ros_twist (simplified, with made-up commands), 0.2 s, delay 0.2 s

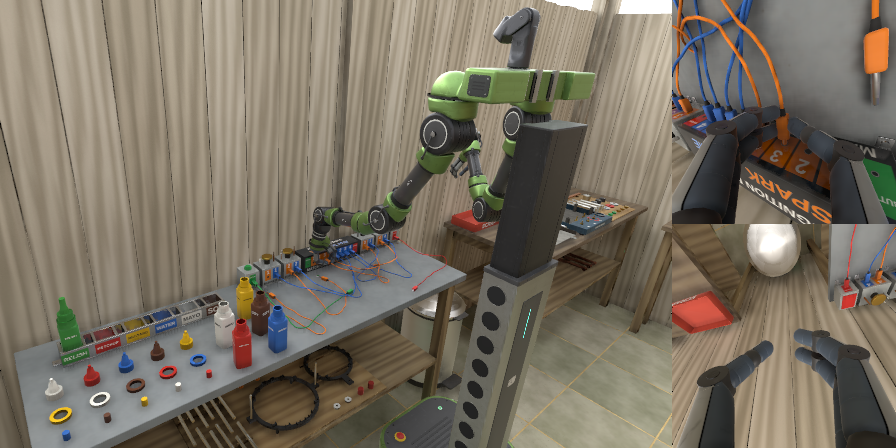R 481 -461 389, 43 -11 -90, 19 98 -3, 23, tips 0 -21 146, 12 19 147, -12 19 147. L 623 192 46, 5 -48 -88, 15 87 -47, 7, tips 0 11 143, 12 -12 146, -12 -12 146. Base. Camera -672 1250 902, 71 -60 -38, -63 -78 5

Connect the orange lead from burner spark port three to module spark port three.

right_twist: {linear: {x: 0.002, y: 0.000, z: -0.001}, angular: {x: 0.00, y: 0.00, z: 0.00}}
right_gripper: {position: 0.023}
right_thumb: {thumb_x: 0.000, thumb_y: 0.000, thumb_z: 0.000}
right_index: {index_x: 0.000, index_y: 0.000, index_z: 0.000}
right_middle: {middle_x: 0.000, middle_y: 0.000, middle_z: 0.000}
left_twist: {linear: {x: -0.015, y: -0.002, z: -0.003}, angular: {x: 0.00, y: 0.00, z: 0.00}}
left_gripper: {position: 0.000}
left_thumb: {thumb_x: 0.000, thumb_y: 0.000, thumb_z: 0.000}
left_index: {index_x: 0.000, index_y: 0.000, index_z: 0.000}
left_middle: {middle_x: 0.000, middle_y: 0.000, middle_z: 0.000}
cmd_vel: {linear: {x: 0.000, y: 0.000}, angular: {z: 0.00}}
